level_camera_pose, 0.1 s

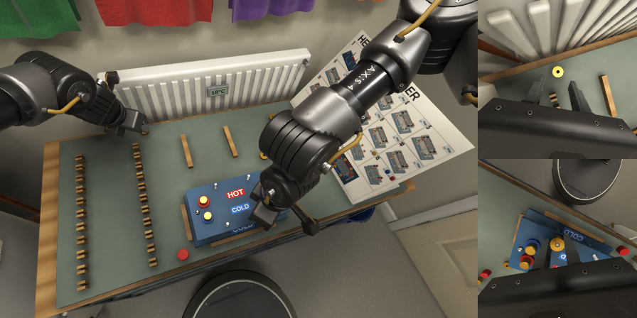R 121 536 148, 0 100 0, -54 0 -84, 25. L -233 553 390, 8 92 39, 98 0 -20, 46. Base. Camera 638, 10 87 48, 99 -12 0
R530634287500600500446500416025 L442638347508592539598500480046 B500500500

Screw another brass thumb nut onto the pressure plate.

R530634287500600500412500453000
